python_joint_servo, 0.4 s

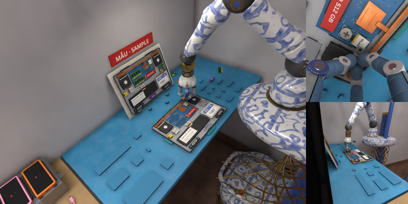R joints -31 42 -18 112 22 29 -5, 479 120 54, 3 -1 -100, 100 5 3, 3, tips 0 -9 146, 9 4 147, -8 4 147. Torso joints 579. Base. Camera 4 794 775, 56 -49 -67, -74 -67 -12
arm.servo_j([-0.540, 0.724, -0.307, 1.951, 0.390, 0.497, -0.082])
arm.gripper.move(0.003)
arm.move_thumb(0.000, -0.009, 0.146)
arm.move_index(0.009, 0.004, 0.147)
arm.move_middle(-0.008, 0.004, 0.147)
torso.move(0.579)
base.move(0.000, 0.000, 0.000)

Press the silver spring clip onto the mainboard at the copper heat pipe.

arm.servo_j([-0.712, 0.758, -0.353, 1.941, 0.457, 0.481, 0.067])
arm.gripper.move(0.000)
arm.move_thumb(0.000, -0.007, 0.145)
arm.move_index(0.003, 0.002, 0.143)
arm.move_middle(-0.001, 0.001, 0.143)
